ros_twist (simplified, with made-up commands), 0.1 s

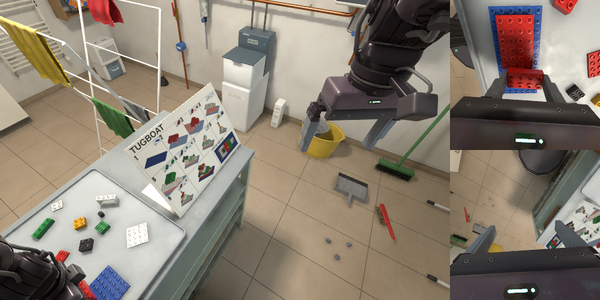R 387 -217 424, 0 0 -100, 0 100 0, 110. L 224 353 70, 0 0 -100, 66 75 1, 62. Base. Camera 132 -2 701, 66 -3 -75, -4 -100 0

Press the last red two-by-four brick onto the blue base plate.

right_twist: {linear: {x: 0.000, y: 0.000, z: 0.000}, angular: {x: 0.00, y: 0.00, z: 0.00}}
right_gripper: {position: 0.110}
left_twist: {linear: {x: 0.004, y: -0.044, z: -0.027}, angular: {x: 0.00, y: 0.01, z: 0.14}}
left_gripper: {position: 0.053}
cmd_vel: {linear: {x: 0.000, y: 0.000}, angular: {z: 0.00}}
